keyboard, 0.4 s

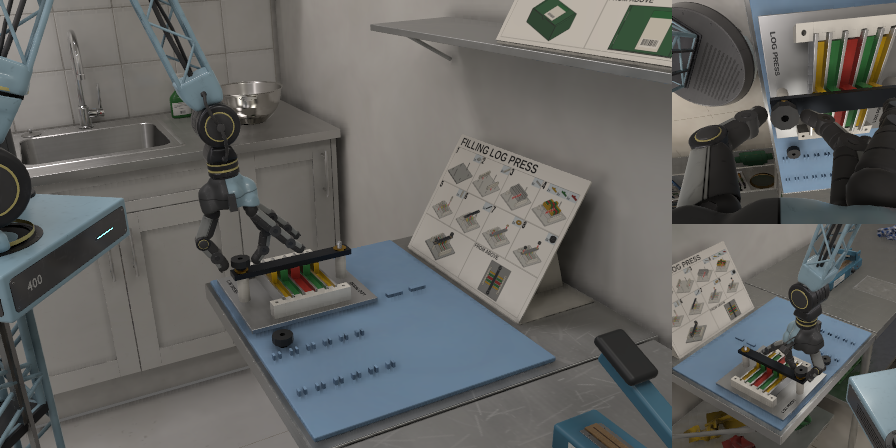R -220 569 1256, 7 100 0, 96 -6 29, 44, tips 0 -35 175, 30 124 157, 0 33 178, -30 119 162. Camera 1489, -2 37 93, 100 4 0

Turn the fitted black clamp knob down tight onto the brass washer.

> d1 s1 k1 q42 ring 0 2 -2
